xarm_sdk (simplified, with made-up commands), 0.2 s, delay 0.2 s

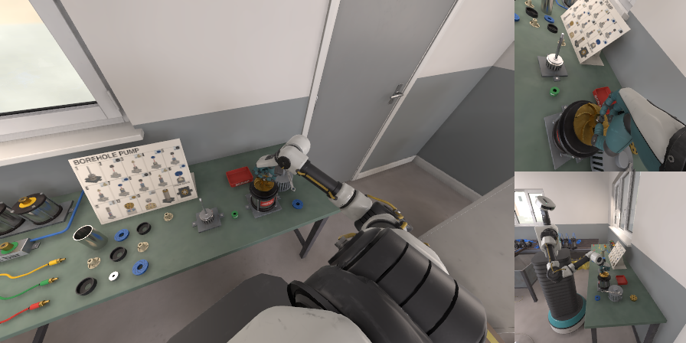R 441 -360 172, 0 0 -100, 90 44 0, 8, tips 16 30 106, 19 64 107, 7 43 67, -10 40 59, -22 41 53. Base. Head -35 45. Camera 59 -53 717, 57 -40 -71, -57 -82 0
arm.set_servo_cartesian([441.4, -360.2, 172.0, -180.0, -0.2, 116.3])
arm.set_gripper_position(71)
arm.move_thumb(16.5, 30.5, 105.6)
arm.move_index(18.7, 63.6, 107.4)
arm.move_middle(6.6, 43.4, 66.7)
arm.move_ring(-9.5, 40.2, 59.5)
arm.move_little(-21.6, 40.7, 52.9)
base.move(0.0, 0.0, 0.0)
head.move(-35.0, 45.0)

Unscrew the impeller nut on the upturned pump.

arm.set_servo_cartesian([441.7, -359.6, 172.0, -180.2, -0.2, 70.4])
arm.set_gripper_position(84)
arm.move_thumb(17.3, 29.3, 106.5)
arm.move_index(18.7, 63.7, 107.4)
arm.move_middle(6.6, 43.3, 73.7)
arm.move_ring(-9.5, 40.0, 62.7)
arm.move_little(-21.4, 39.1, 58.4)
base.move(0.0, 0.1, 0.0)
